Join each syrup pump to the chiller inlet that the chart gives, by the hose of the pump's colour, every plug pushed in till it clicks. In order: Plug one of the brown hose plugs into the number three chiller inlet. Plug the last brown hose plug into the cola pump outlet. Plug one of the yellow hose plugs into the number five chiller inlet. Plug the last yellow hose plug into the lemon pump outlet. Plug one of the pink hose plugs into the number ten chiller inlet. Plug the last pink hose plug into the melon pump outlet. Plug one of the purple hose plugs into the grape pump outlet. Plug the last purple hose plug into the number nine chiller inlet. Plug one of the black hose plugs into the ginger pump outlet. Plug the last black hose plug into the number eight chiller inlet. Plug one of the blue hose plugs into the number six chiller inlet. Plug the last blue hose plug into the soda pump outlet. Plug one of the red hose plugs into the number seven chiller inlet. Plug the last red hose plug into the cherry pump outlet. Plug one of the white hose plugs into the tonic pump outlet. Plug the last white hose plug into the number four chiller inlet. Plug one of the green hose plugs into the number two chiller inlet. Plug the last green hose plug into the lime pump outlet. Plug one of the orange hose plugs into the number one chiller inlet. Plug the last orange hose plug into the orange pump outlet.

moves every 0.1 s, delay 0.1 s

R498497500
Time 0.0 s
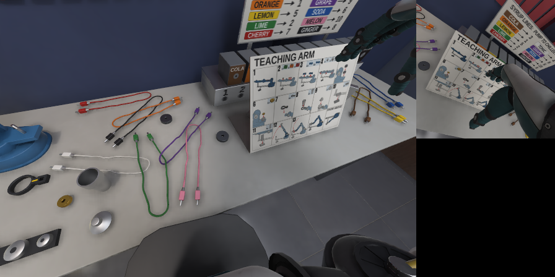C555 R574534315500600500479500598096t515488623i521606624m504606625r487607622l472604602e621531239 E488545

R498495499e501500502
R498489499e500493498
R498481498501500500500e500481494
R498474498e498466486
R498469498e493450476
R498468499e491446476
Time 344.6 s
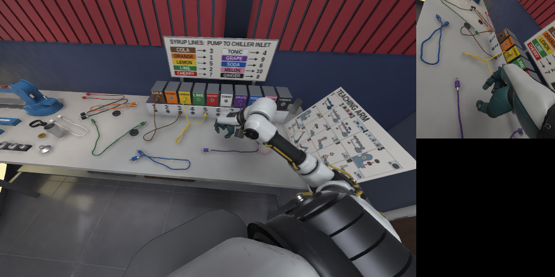C550 R514616355492599512420487559016t515525624i516568626m506544574r490540566l479539560e591603287 E475548

B521537501
B517529501
B509515500
hold
hold
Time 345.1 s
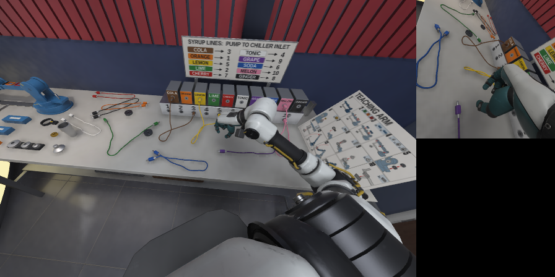C550 R516616355494599512420488559016t515525624i516568626m506544574r490540566l479539560e596603286 E475548

hold
hold
hold
hold
hold
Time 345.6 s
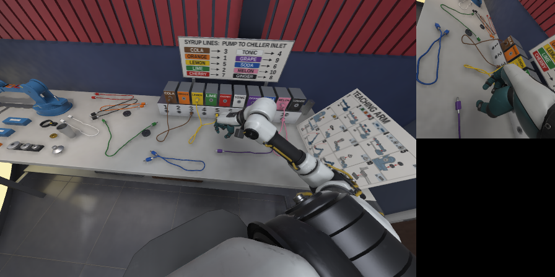C550 R515616355493599512420487559016t515525624i516568626m506544574r490540566l479539560e592604287 E475548

hold
hold
hold
R498504499497506503500
R498510499494513506500
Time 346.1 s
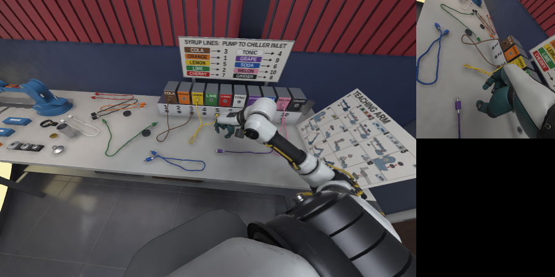C550 R515617355493599512420487559016t515525624i516568626m506544574r490540566l479539560e592603287 E475548

R500517498491520510500
R501521498490525513500
R502523497489527514500
R501524496489527515500
R502524496489527516500
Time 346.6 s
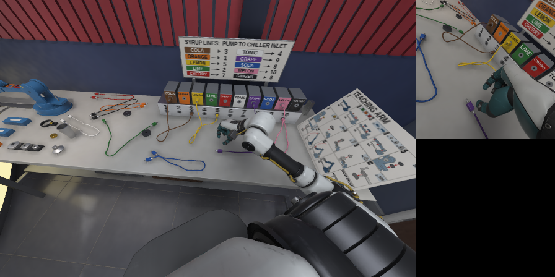C550 R515625354478597502447486584016t515525624i516568626m506544574r490540566l479539560e592608278 E475548

R503524495489527516500
R504523494489527517500
R503521494490525517500
R502516496493520514500
R501510498495514510500
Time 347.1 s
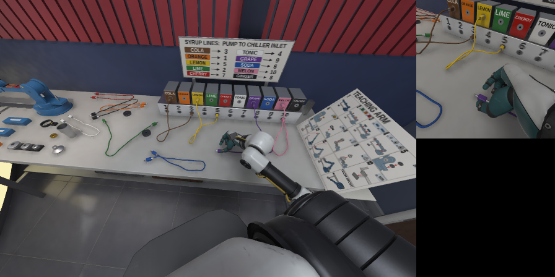C550 R516638352448586501497497600016t515525624i516568626m506544574r490540566l479539560e590615264 E475548

R500504499498507505500
R499501500499502502500
hold
hold
R499499500
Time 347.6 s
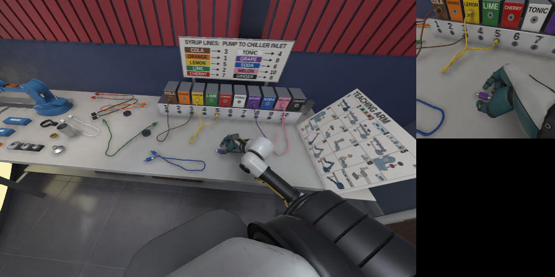C550 R516640351442582504506500600016t515525624i516568626m506544574r490540566l479539560e589617260 E475548

R499503503
R499510508
R499515509
R499516505
R499513501500500499500
R499509500
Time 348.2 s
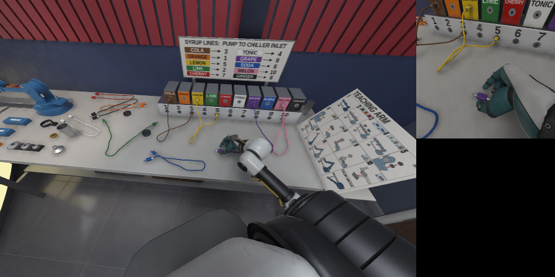C550 R516645354443582503506500600016t515525624i516568626m506544574r490540566l479539560e584620259 E475548

R499504500
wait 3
Rt499500500
R499500500
R498500500
hold
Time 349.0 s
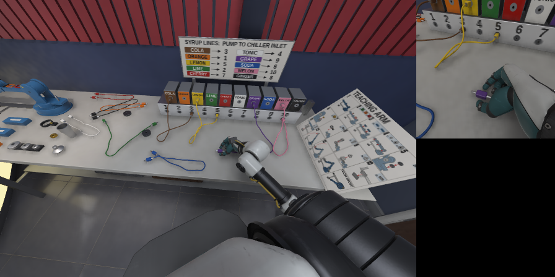C550 R517648354443582504506500600016t515525624i516568626m506544574r490540566l479539560e582622258 E475548

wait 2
Rt500504500i500494500
hold
Rt500504500i500494500
Rt499504500i500493500
R499500500t499504500i500493500
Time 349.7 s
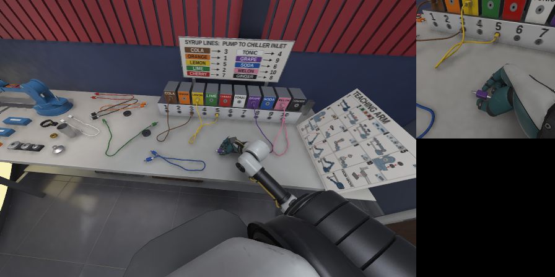C550 R516648354443582503506500600010t516529624i516562626m506544574r490540566l479539560e582622258 E475548

Rt499504500i501492499
Rt500501500i501496499
Rt501513496i503485494m500500498r500500498l500501499
Rt502526490i505473487m500500497r500500497l500500497
Rt503535484i506467481m500500497r500500497l501500497
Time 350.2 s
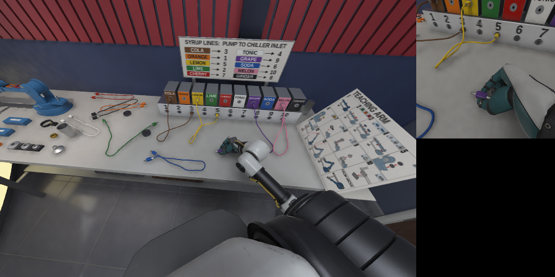C550 R516648354443582504506500600004t516531625i516556626m506544574r490540566l479539559e582622258 E475548

Rm500500497r500500497l501500497
Ri506467481m500500497r500500497
Rm500500497r500500497l500500498
Rm500500497r500500497l500500498
hold
R499498501m500500497r500501497l500501498
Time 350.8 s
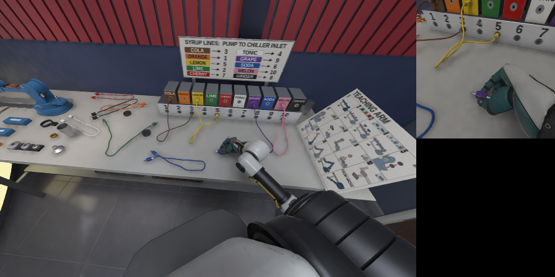C550 R516648354443582503506500600003t516533624i517556626m506544567r490540560l479539554e582622258 E475548

R499487501
R499474503500501500500t503530487i506469484m500500497l500501498
R500459512501504500500t503523491i504477489m500500497r499501498
R502452521502507500500t502516495i503483494
R505451530503510501500m500501498r500501499l500501499
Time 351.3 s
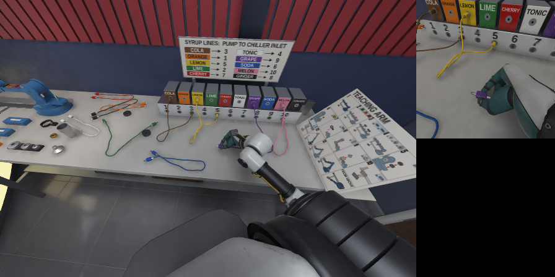C550 R517637358443582506510499600003t515532624i516556626m506544563r490541556l478541551e586618263 E475548

R509454534504512501500m500501499r500502499
R513457537504514502500t502516495i501482493m500501500
R518459537503516502500
R525464536502518502500
R531470534501519501500
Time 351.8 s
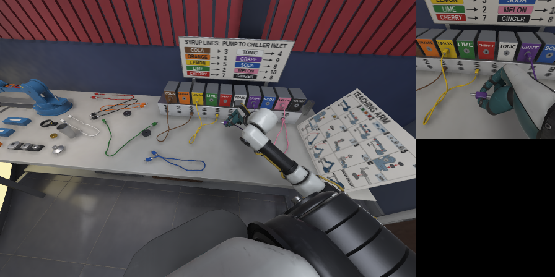C550 R523617374444580522530495595004t515532624i518556626m506545562r490543555l478542551e588611280 E475548

R538479533500522500500
R543485530498523500500t504517495i501483493
R547492526496524500500t504518494i501481492
R551494523496525500500t504517494i501483493
R552497519497526500500t503521493i504481492
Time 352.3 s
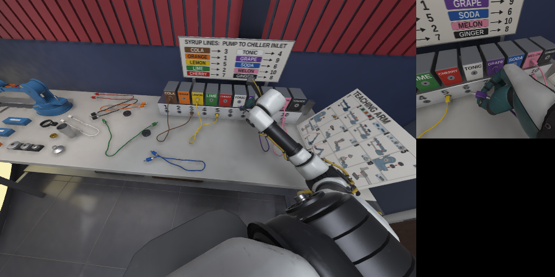C550 R543607390454580539562498578004t516532624i516556626m506545562r490543555l478542551e590603289 E475548

R553498515499528500500t502524491i505477490
R553500510500531499500t501527489i503473487
R552505506501532497500t503530487i502470484
R547517500500532496500t504533485i507468482
R542530496499530496500t504534484i507467481
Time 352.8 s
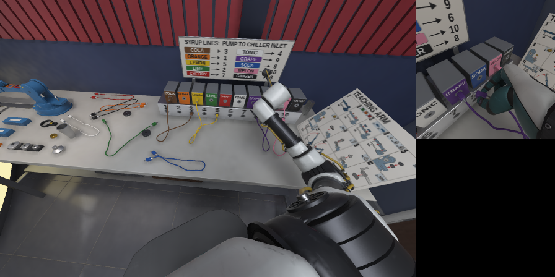C550 R571608398478581554592499539003t517532624i516556626m506545562r490543555l478542551e588602294 E475548

R530543492497526497500
R521550492496522499500
R516555497496518500500
R515552503498513501500t503530486i506469483
R513540507499508502500t503532485i507468482
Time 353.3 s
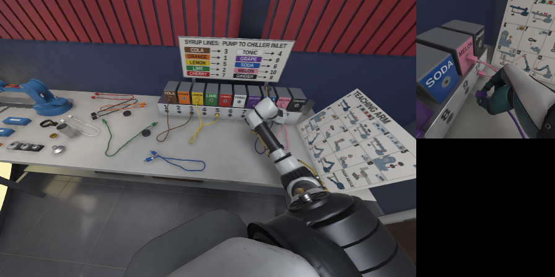C550 R588629396504584554600497498003t517533624i516556626m506545562r490543555l478542551e574613295 E475548

R511526507501505503500t503533484i507466481
R506510504t502534484i507464480
R502502500t502531486i507466482
Rt501524491i505473488
Rt500517495i503480493m500500499l500501500
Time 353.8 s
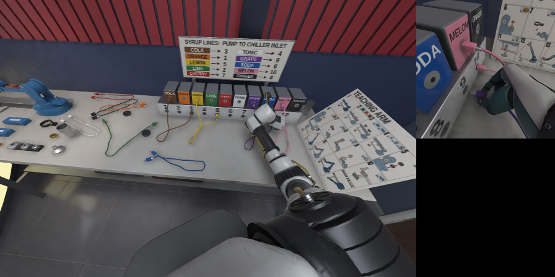C550 R592641399506584554599500489003t517533624i516556626m506545562r490543555l478542551e570614296 E475548

hold
Ri504479492
Rt501519494m500500501
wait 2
R501496500501501500500
R501495503501502500500
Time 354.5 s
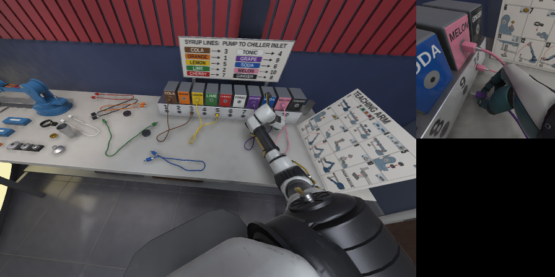C550 R593641399506584554599500489004t516531625i516556627m506545562r490543555l478543551e570614296 E475548

R501495505
R500497506
R500498505
R500498505501500500500
R500498504
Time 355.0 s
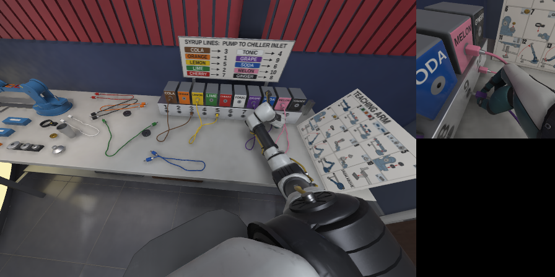C550 R593640402507584554599500487004t516531625i516556627m506545563r490543555l478543551e568613299 E475548

R500498503
R499498503
R500498503
Rt502523492i505476490l501499500
Rt502526491i505472488
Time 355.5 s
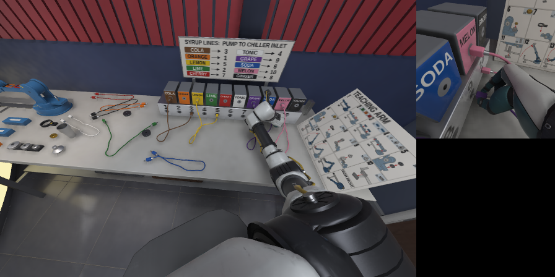C550 R594641404507584555599500487004t515532625i516556627m506545563r490543555l478543551e566613301 E475548

R499498501t503529488i506469485
Rt504532486i507466482
Rt505535484i508463479
Rt505538482i508461477
R497499502500501500500t506539481i509460476
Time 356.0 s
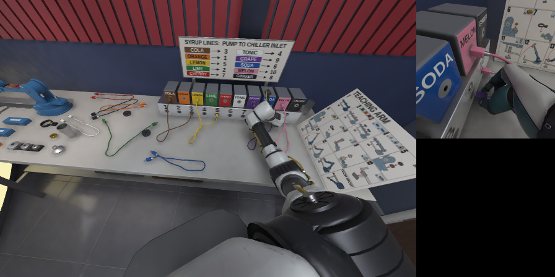C550 R594640404507583555599500487003t514532625i516555627m506545563r490543555l478542551e566613301 E475548

R496499504500503500500
R496499506500505500500t506539481i509459476
R496498507501505500500
R496499506500505500500
R496499507500505500500
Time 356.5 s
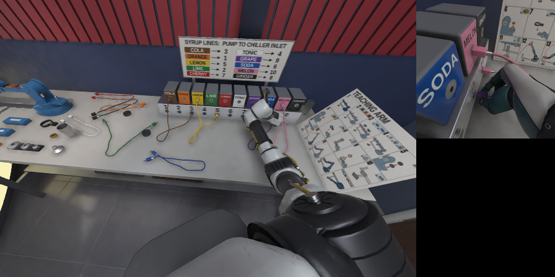C550 R593641406511584554598500480002t513534624i516557627m506545563r490543555l478542551e562612305 E475548

R496499507501504501500
R496499507501503500500
hold
hold
hold
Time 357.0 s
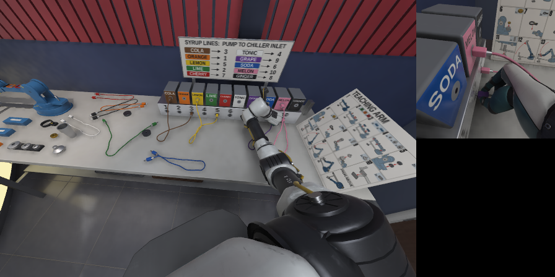C550 R593640407515584552597499474001t511536623i515559627m506545563r490543555l478542551e558610309 E475548

R495500507501501501500
R493500509501502501500
R492500510501502500500
R492500509501502500500t510532484
R493500509501502501500
R494500509501502501500
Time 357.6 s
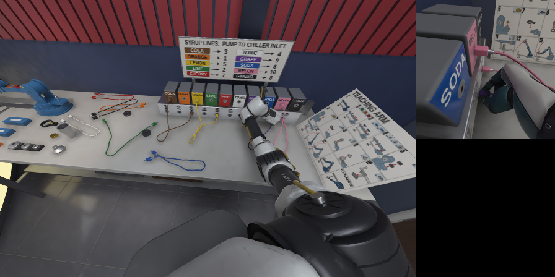C550 R592640408517584552595499470000t509540622i515561628m506545563r490543555l478542551e554609311 E475548

R495500510501502501500t510531484i510452474
R495501509501502500500
hold
R494500506
hold
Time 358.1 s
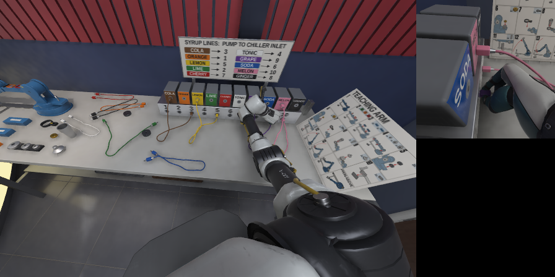C550 R592640409520584551594499465000t508541622i515563628m506545563r490543555l478542551e551607314 E475548

hold
R498499503500492501500t506515494i505473491
R501499500500486501500t500499500i500499500
R504498498501483501500t499498500i497502500
R506496499501484500500t497497499i494504499
R504498496500489500500t502490501i498509498m500499503r500499502l500499501
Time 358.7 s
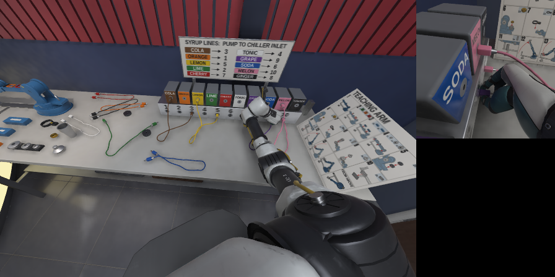C550 R592640409512584554597500478001t508539622i518565628m506545563r490543555l478542551e558610308 E475548

R501496496t506484502i497515497m500499506r500498506l501498505
R499491494t507485502i497510496m500498507r500499504l500499504
R498484491t504495501i499499498m500500506r500497504l501498504
R498477487t502502500i501494500m500500505r500499505l500499504
R497470485i501494500m500500502
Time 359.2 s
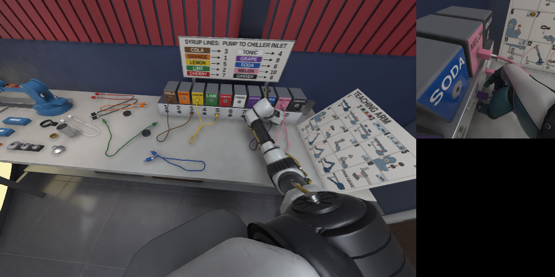C550 R593638406507584554599500487022t514522624i514575625m506544570r490541561l478540555e564612303 E475548

R491459483497499500500m500500502r500501503l500500503
R484449484494497501500i500498500m500500502r500500502
R477444492495492503500
R473445501497487504500
R469448510500480504500
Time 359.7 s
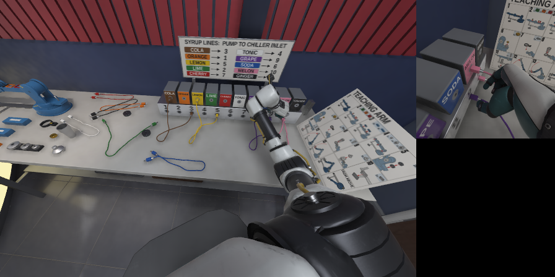C550 R587618400503586551600501492016t515525624i515569625m507543574r490540566l478539560e569608304 E475548

R465454517503474503500
R462462522506469502500
R460470524507467501500
R458478524509466500500
R456485523510466499500
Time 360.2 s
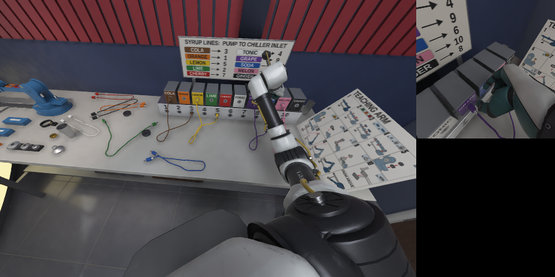C550 R569597409477583550593504536016t515525624i515569625m507543574r490540566l478539560e569603309 E475548

R453489519511466498500
R451492516511467497500
R453495510511470496500
R460497506510476497500
R475499502506486498500
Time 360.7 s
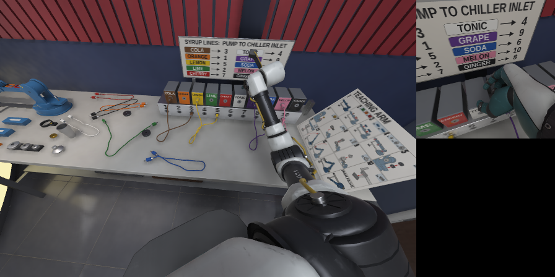C550 R545592418453577543559491580016t515525624i515569625m507543574r490540566l478539560e566603311 E475548

R490499500503494500500
hold
hold
hold
B502502502
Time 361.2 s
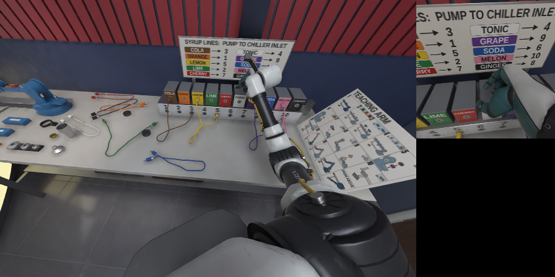C550 R539592419449575541548485587016t515525624i515569625m507543574r490540566l478539560e565604310 E475548

B509508508
B518517516
B527526524
R493500502 B535534532
B541540537
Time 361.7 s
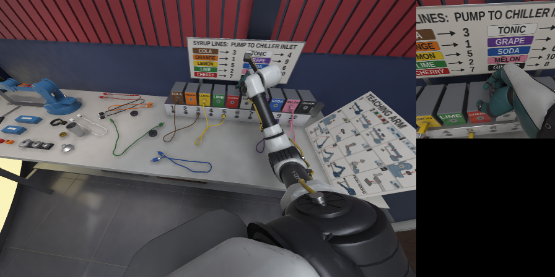C550 R537592419448575541548485587016t515525624i515569625m507543574r490540566l478539560e562604311 E475548

B544544541
B545544541
B544543541
B540540537
B535534533
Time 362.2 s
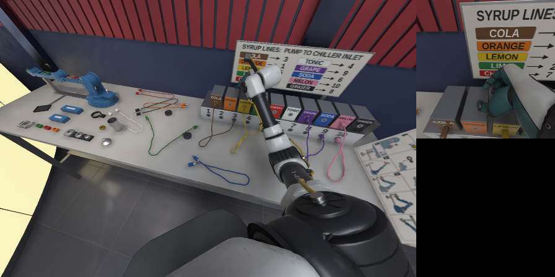C550 R539593419449576541548485587016t515525624i515569625m507543574r490540566l478539560e561604312 E475548

B528527526
B519518518
B509509508
B506504505
B510505507
